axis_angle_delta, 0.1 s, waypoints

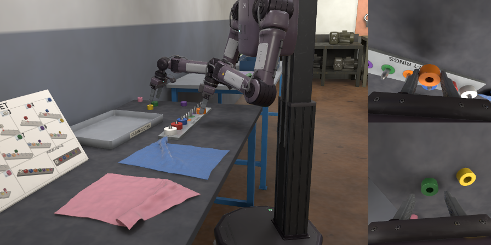R 516 -520 851, 29 -18 -94, 53 85 0, 60. L 306 -63 877, 33 -4 -94, 14 99 1, 43. Base. Camera 517 1521 1280, -8 -96 -28, -100 9 -3

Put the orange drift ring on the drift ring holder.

right position: 0.0 0.0 0.0; rotation: 0.58 0.59 0.56 0.5
left position: 5.2 -5.8 0.0; rotation: -0.28 -0.17 -0.95 1.2; gripper: 3.3
base: 0.0 0.0 0.0
